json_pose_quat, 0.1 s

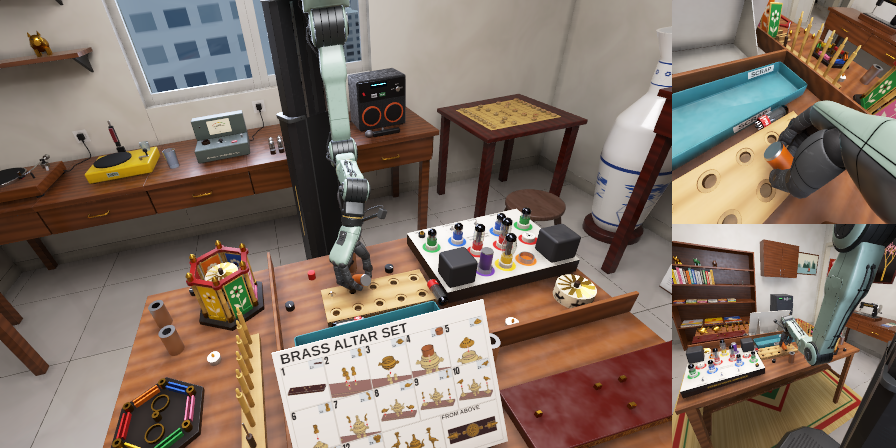R 528 -267 78, 27 22 -94, 9 -97 -20, 28, tips 20 33 149, 31 80 150, 8 80 150, -13 51 67. Base. Camera 1174 -711 818, -71 42 -56, 56 82 -10
{"arm": {"position": [0.528, -0.267, 0.078], "rotation": [0.108, -0.984, -0.031, -0.141], "gripper": 0.028, "thumb": [0.020, 0.033, 0.149], "index": [0.031, 0.080, 0.150], "middle": [0.008, 0.080, 0.150], "ring": [-0.013, 0.051, 0.067]}, "base": [0.000, 0.000, 0.000]}

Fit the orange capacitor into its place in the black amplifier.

{"arm": {"position": [0.531, -0.267, 0.080], "rotation": [0.124, -0.968, -0.061, -0.211], "gripper": 0.013, "thumb": [0.021, 0.054, 0.142], "index": [0.030, 0.069, 0.147], "middle": [0.007, 0.069, 0.146], "ring": [-0.013, 0.051, 0.068]}}
